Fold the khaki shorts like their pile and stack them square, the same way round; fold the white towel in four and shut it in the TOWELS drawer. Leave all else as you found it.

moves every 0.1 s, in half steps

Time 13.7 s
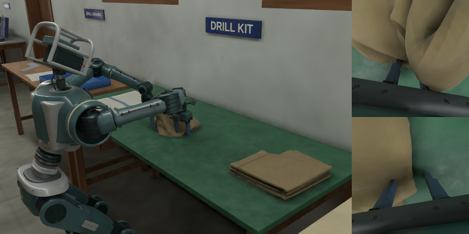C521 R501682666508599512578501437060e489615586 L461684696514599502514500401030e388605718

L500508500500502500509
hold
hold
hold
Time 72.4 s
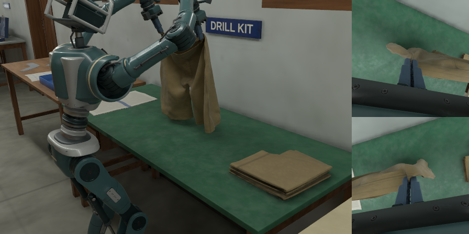C521 R523562653526591531561509422004e501548570 L477562714540591510563481424003e392543731

hold
hold
hold
hold
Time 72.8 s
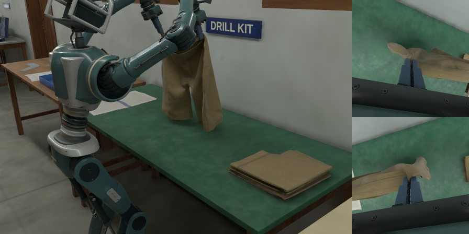C521 R523561653526591531561509422004e501548570 L477562714540591510563481424003e392543731

hold
hold
hold
hold
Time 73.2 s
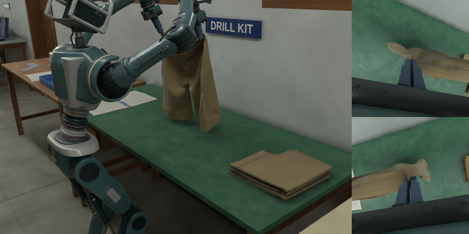C521 R523561653526591531561509422004e501548570 L477562714540591510563481424003e392543731

hold
hold
hold
hold
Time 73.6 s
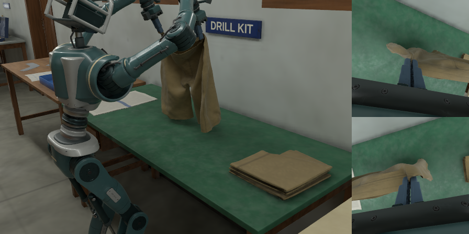C521 R523561653526591531561509422004e501548570 L477562714540591510563481424003e392543731

hold
hold
hold
hold
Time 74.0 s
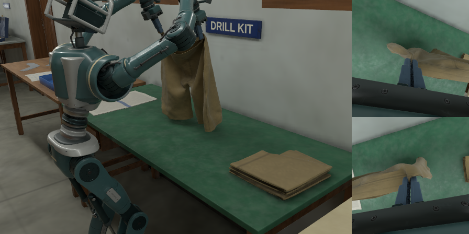C521 R523561653526591531561509422004e501548570 L477562714540591510563481424003e392543731

hold
hold
hold
hold
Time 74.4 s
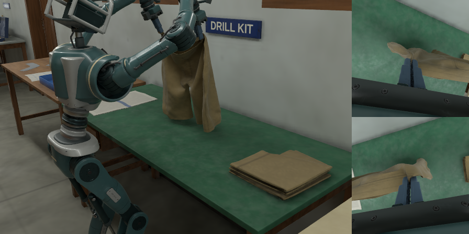C521 R523561653526591531561509422004e501548570 L477562714540591510563481424003e392543731

hold
hold
hold
hold
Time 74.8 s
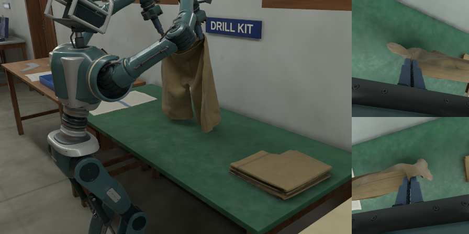C521 R523561653526591531561509422004e501548570 L477562714540591510563481424003e392543731

hold
hold
hold
hold
